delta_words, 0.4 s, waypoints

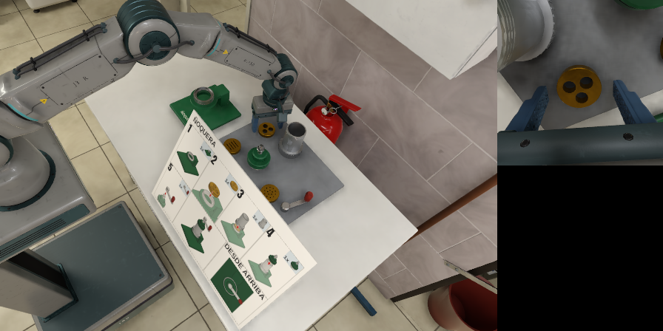R 135 803 634, -1 100 -1, -97 -1 -25, 75. Base. Camera 841, 8 85 52, 100 -9 0

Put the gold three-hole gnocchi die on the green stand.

R down 9 tipaway 0 B500500500
